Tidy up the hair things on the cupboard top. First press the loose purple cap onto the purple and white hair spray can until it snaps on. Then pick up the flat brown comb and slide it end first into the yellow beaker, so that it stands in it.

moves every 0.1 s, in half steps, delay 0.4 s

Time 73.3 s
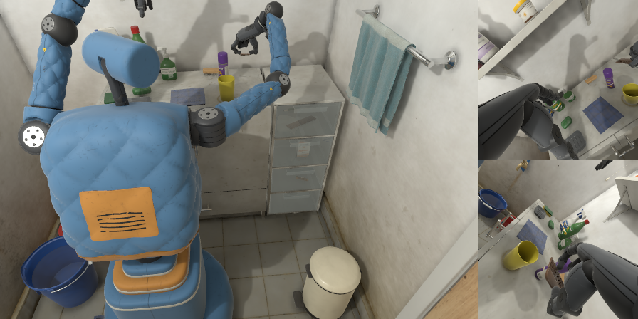C541 R501626569498596527402493517020t517521608i526570609m506545564r487542557e531628495 L414573532501600495508495400096t517513622i529394623m506393625r482393621e364572477

R447482451474510502500t501508497i499492497r500501499e500476492
R460492463480508502500t501509497i499491497e502482493
R473496474486506502500t501510497i499490496
R485498487493502501500t501508498i499492497
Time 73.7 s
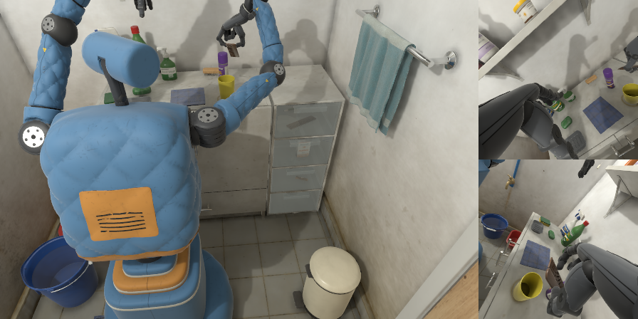C541 R487616556499600502404498528020t517521608i526570609m506545564r487542557e526619498 L414573532501600495508495400096t517513622i529394623m506393625r482393621e364572477

Rt502505498i500494498
Rt502504498i500495498
Rr500500501
R499496496499500501500
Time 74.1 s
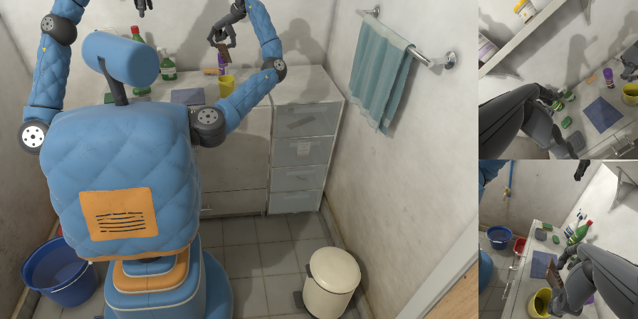C541 R480614549498599488406502534020t516521608i526570609m506545564r486543556e527615496 L414573532501600495508495400096t517513622i529394623m506393625r482393621e363572477

R499500490491500503500t501504499e499496501
R498504483483500502500e500490497
R498510477474500505500e499494501
R499520476469500505500e501498499
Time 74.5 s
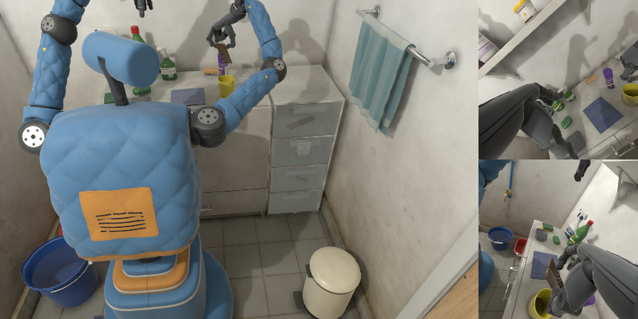C541 R479614549497599488406502533020t517521608i526570609m506545564r486543557e526615496 L414573532501600495508495400096t517513622i529394623m506393625r482393621e363572477

R500540486467500506500e501506501
R500554500470498506500e495518510
R500562511479498503500
R501564518487500501500
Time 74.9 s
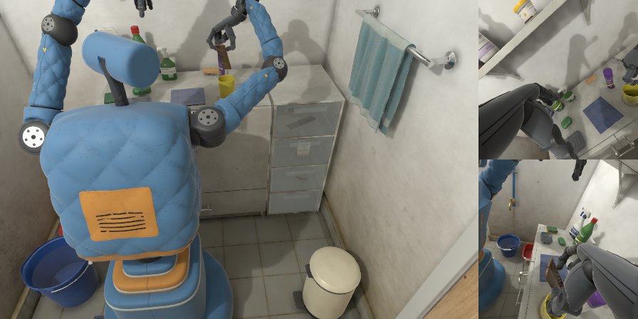C541 R479616545494596473406504533020t517521608i526570609m506545564r486543557e527614495 L414573532501600495508495400096t517513622i529394623m506393625r482393621e364572477

R501562518
R501558516499500501500
R501544513500500500500
R500530508
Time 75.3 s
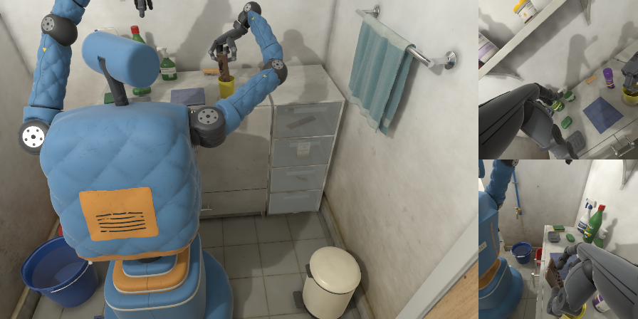C541 R480629545492589454405507531020t517521608i526570609m506545564r486543557e527617496 L414573532501600495508495400096t517513622i529394623m506393625r482393621e364572477

R497520506
R498516504
R499508501
hold
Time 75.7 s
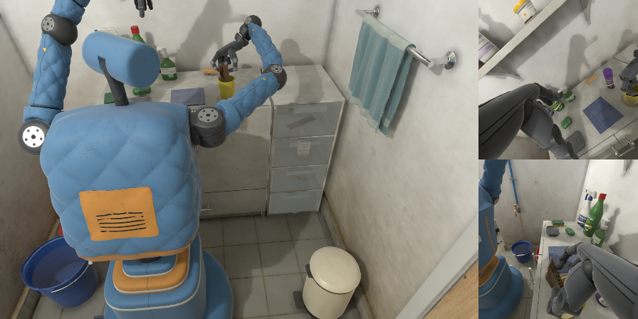C541 R480641549491588453405507531020t517521608i526570609m506545564r486543557e527623498 L414573532501600495508495400096t517513622i529394623m506393625r482393621e364572477

hold
Rt500503499i500496499
Rt500501500i500499500
Rt500499500i500501500
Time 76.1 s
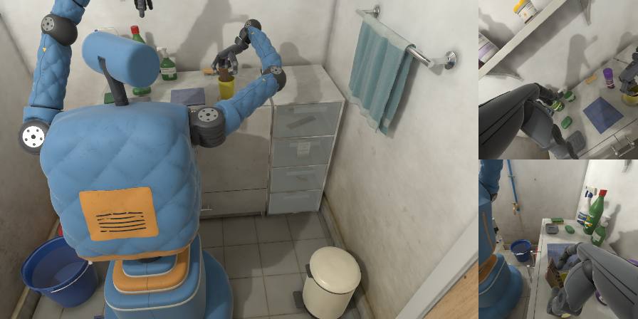C541 R480644550491588453405507531020t517521608i526570609m506545564r486543557e527624498 L414573532501600495508495400096t517513622i529394623m506393625r482393621e363572477

Rt500498500i500502500
Rt500497500i500503500
Rt500494501i501507500m500499504r500498504
Rt500493502i501508502m500498507r500498506
Rm500498507r500498507
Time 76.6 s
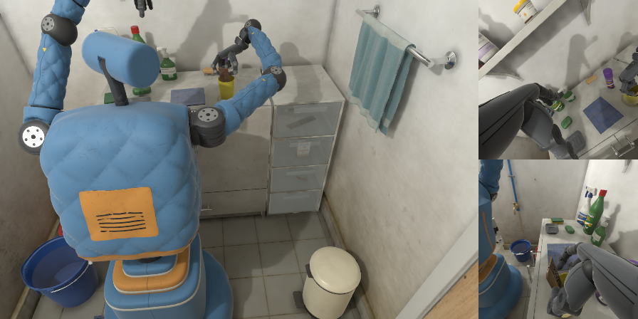C541 R480644550491588453405507531021t517521608i526571609m506545564r486543557e527624498 L414573532501600495508495400096t517513622i529394623m506393625r482393621e363572477

Ri500503502m500500506r500499505
Rm500501505r500499504
R499492499
R500474503m500500502
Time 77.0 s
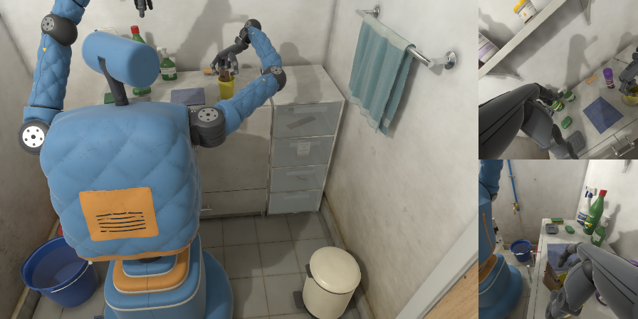C541 R480644550491588453405507531030t517514609i527578610m506544569r487541561e527624498 L414573532501600495508495400096t517513622i529394623m506393625r482393621e364572477

R500452508
R500428508
R500414506
R499418501
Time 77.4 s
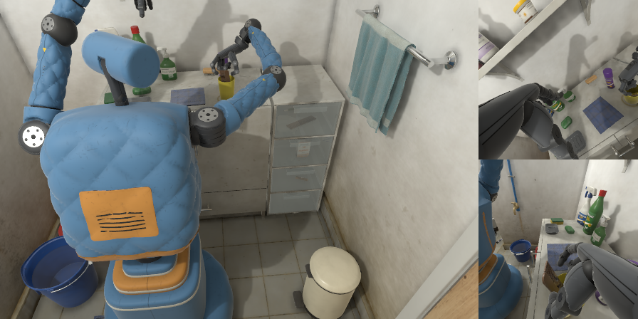C541 R481643551491588453405507531033t517512610i527580612m506544574r487540566e527624498 L414573532501600495508495400096t517513622i529394623m506393625r482393621e364572477

R497430500e458452514
R499446499e464454511
R499462499
R499480496
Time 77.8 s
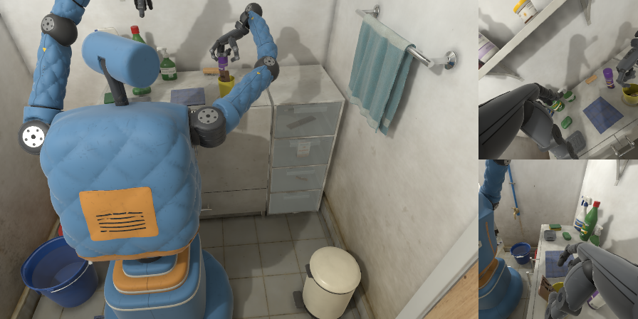C541 R481628553491588453405507531033t517512610i527580612m506544575r487540566e521617502 L414573532501600495508495400096t517513622i529394623m506393625r482393621e363572477

hold
hold
R497498497
hold
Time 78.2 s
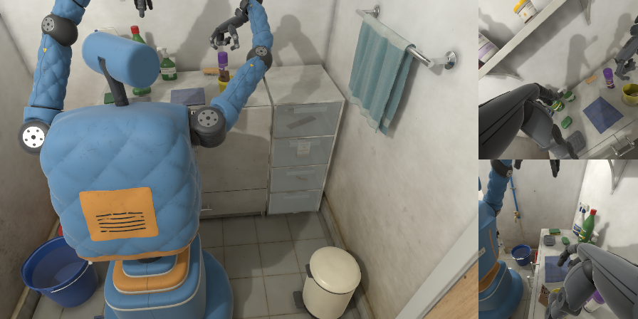C541 R481618553491588453405507531033t517512610i527580612m506544575r487540566e514608503 L414573532501600495508495400096t517513622i529394623m506393625r482393621e364572477

hold
hold
hold
hold
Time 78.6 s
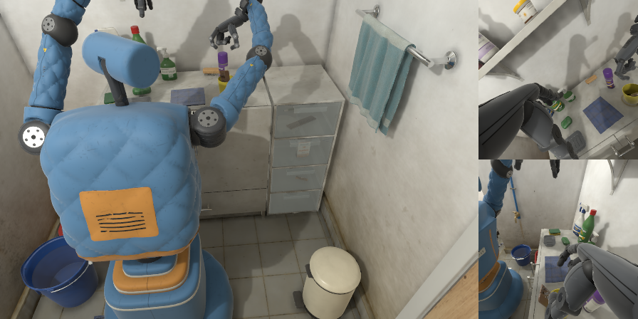C541 R481617553491588453405507531033t517512610i527580612m506544575r487540566e514608503 L414573532501600495508495400096t517513622i529394623m506393625r482393621e364572477

hold
hold
hold
hold
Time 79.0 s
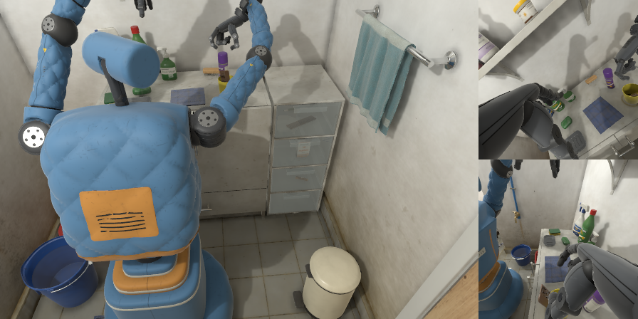C541 R481617553491588453405507531033t517512610i527580612m506544575r487540566e514608503 L414573532501600495508495400096t517513622i529394623m506393625r482393621e364572477

done
